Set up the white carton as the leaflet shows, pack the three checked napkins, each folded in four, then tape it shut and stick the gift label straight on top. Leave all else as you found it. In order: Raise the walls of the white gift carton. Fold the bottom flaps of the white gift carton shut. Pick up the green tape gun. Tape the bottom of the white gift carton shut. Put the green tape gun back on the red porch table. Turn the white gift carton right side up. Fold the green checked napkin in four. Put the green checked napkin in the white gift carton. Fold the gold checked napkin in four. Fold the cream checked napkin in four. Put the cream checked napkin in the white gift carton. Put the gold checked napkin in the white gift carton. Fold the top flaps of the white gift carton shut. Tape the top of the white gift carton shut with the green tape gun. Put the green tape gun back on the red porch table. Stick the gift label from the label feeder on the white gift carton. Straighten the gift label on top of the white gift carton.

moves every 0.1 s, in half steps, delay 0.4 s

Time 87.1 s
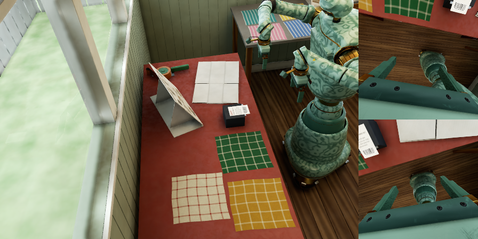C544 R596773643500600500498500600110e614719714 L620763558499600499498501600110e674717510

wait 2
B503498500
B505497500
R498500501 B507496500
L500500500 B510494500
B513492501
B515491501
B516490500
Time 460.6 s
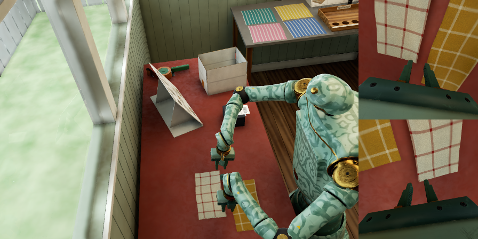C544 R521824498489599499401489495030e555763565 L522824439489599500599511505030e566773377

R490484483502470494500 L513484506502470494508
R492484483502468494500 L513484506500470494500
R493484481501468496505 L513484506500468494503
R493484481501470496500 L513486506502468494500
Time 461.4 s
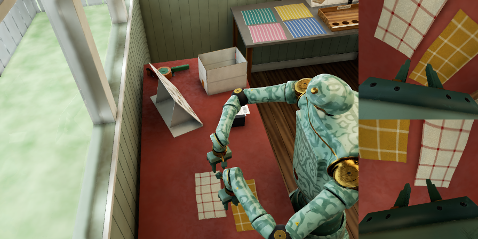C544 R518819492496600498409496458041e552761558 L526819441496600498591505541041e563768378

R490502476500466500504 L520502512501466498504
R488506476500466500500 L520504512500466500500
R488504476499466502500 L520504512500466500500
R490504476499466502500 L521506512500466500500
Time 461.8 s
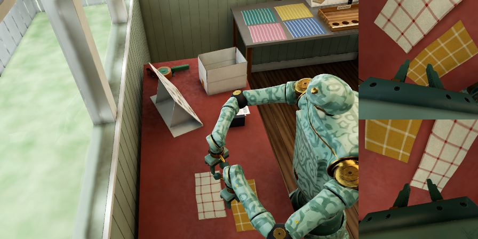C544 R516816488500600499421500438044e550760553 L529816442500600499579501562044e561764378

R490504476500466500503 L521504512500468500503
R488504476500466500500 L520504512500466500500
R488506476499466502500 L520504512501466498500
R488506476499466502500 L521506512501466498500e499506504
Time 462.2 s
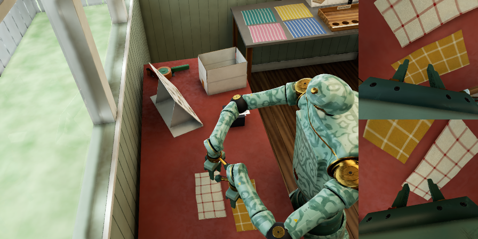C544 R513818482500600499441500419048e549761547 L533818445500600499559501581048e561763378

R488504476499466502503 L521504512500466500503
R491504474499466502500 L520504512500468500500
R491504474499466502500 L520504512500468500500
R488504476500466500500 L521506512500466500500
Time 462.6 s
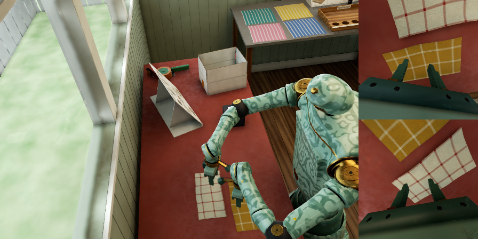C544 R511819477501600499465500406051e548763540 L538819447500600499536500593051e560762379

R490504478500468500500 L520504512500468500500
R494502486499480502500 L511502505500480500500
R499500496499494502503 L504500501500494500503
hold
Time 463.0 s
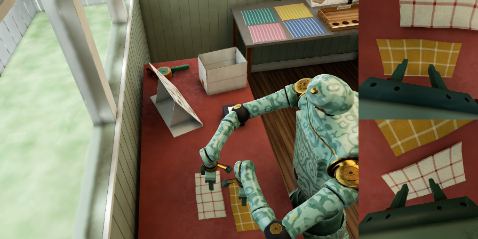C544 R508820471501600500491500400054e548764532 L542820450500600500511500599054e560762380

hold
hold
hold
hold
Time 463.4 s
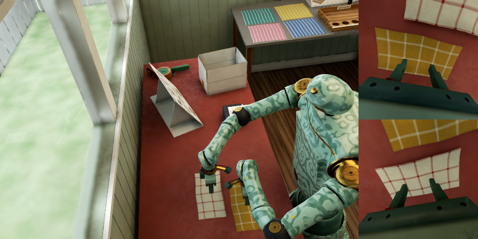C544 R507821469501600500503500400057e549764528 L544821451500600500498500600057e559762381

hold
R500500500
hold
R501498498
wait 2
R498514501 L501512502500498500500
R498528501 L503526503
R498532499502498501500 L504532501500498500500
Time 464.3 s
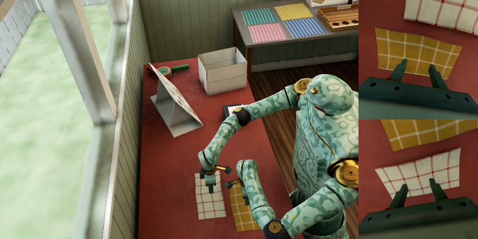C544 R506821469500600500503500400057e549765528 L544821451500600500499500600057e559762381

R497532497 L504530501502496501500
R497532497 L503530503
R496530499499498502500 L501528502
R499518502 L501516502
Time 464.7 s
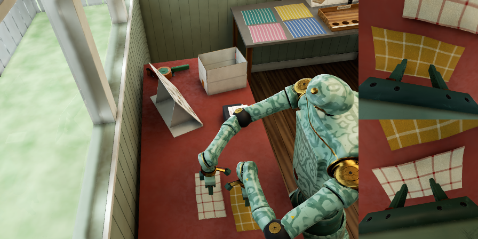C544 R506825469500600500503500400057e549766527 L544825451500600500498500600057e559764381

hold
R500498500
hold
L500500500500498500500
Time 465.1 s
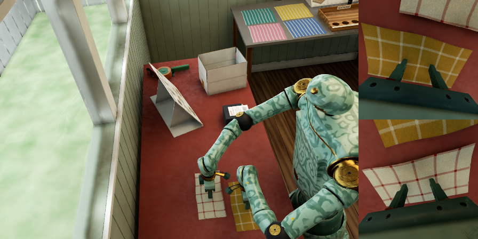C544 R505832468500600500504500400057e551769524 L545831452501600500496500600057e561768381

hold
hold
hold
R502504501 L502502501
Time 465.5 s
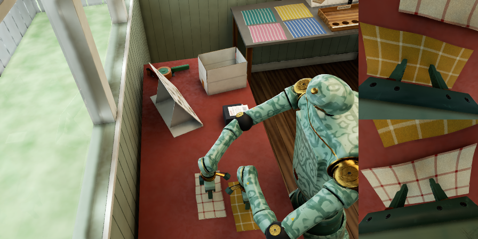C544 R505832468500600500504500400057e551769524 L545832452500600500496500600057e561769382

R502508501 L502506501
R500510500 L500510500
R500508500 L500510500
R502506501 L500506500
R502506501500500500497 L502506499500500500497
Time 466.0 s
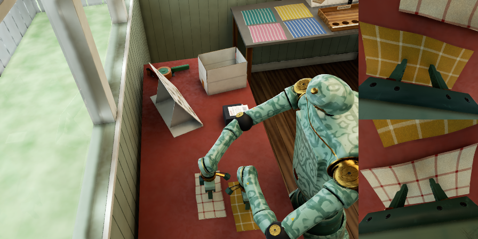C544 R505833469500600500504500400057e551770524 L545832452500600500495500600057e561769382

L502504499500500500496
hold
L500506500500500500503
hold
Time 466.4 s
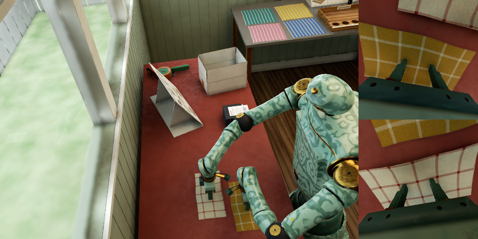C544 R505834469500600500504500400056e551770524 L545833452500600500495500600056e562770382

L502504501
R500506500500500500496 L502504501502500499493
hold
L500504500500500500500
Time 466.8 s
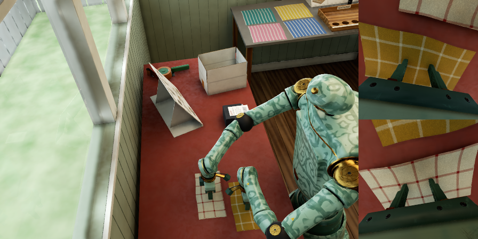C544 R505834468500600500504500400054e551770523 L545834452500600500496500600056e562770382

L500506500
R501504502500500500494 L500504500500500500496
hold
R501506502500500500496 L502504501502500499495
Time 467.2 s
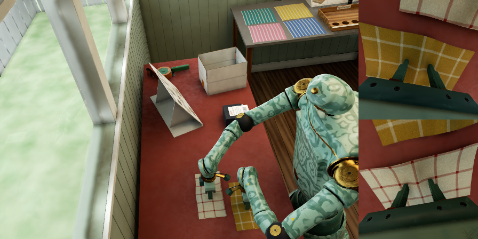C544 R505834468500600500504500400050e551770523 L545834452500600500496500600049e562770382

hold
R500506500501500498495 L501506498500498500495
hold
R502504501500500500495 L502504501501500498495
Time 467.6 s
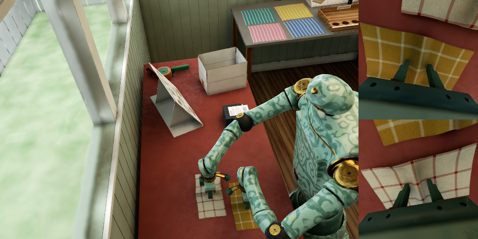C544 R505834468499600500504500400041e551770524 L545834452500600500496500600040e561770382

hold
R499506502500500500495 L502506501500500500496
hold
R501506502500502500495 L500504500500500500494
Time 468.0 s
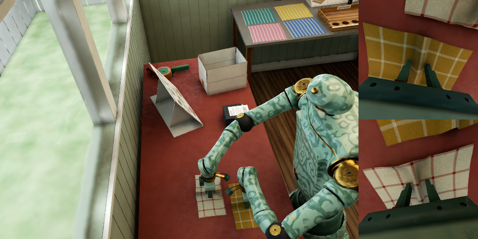C544 R505834468500600500505500400031e551770523 L545834452500600500495500600031e562770382

hold
R502506501500500500495 L500504500501500498496
hold
R500506500500500500495 L502506499500500500494
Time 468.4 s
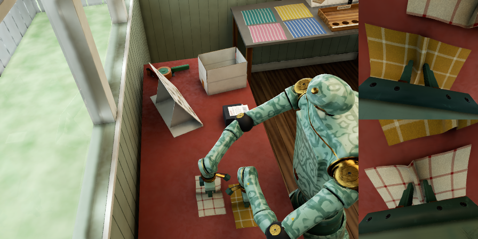C544 R505834468500600500505500400022e551770523 L545834452499600500495500600021e561770382

hold
R502504501500500500496 L501506498500500500496
hold
R500506500500500500495
